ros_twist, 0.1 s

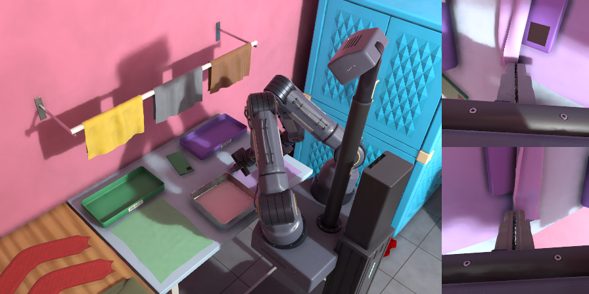R 460 -251 22, 58 0 -82, 82 2 58, 2. L 482 -41 23, 57 0 -82, -82 -1 -57, 1. Base. Camera -486 996 1351, 54 -53 -65, -69 -72 2

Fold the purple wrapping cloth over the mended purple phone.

right_twist: {linear: {x: -0.005, y: -0.003, z: 0.007}, angular: {x: 0.03, y: -0.03, z: 0.00}}
right_gripper: {position: 0.012}
left_twist: {linear: {x: -0.002, y: 0.005, z: 0.001}, angular: {x: 0.00, y: 0.00, z: 0.00}}
left_gripper: {position: 0.016}
cmd_vel: {linear: {x: 0.000, y: 0.000}, angular: {z: 0.00}}
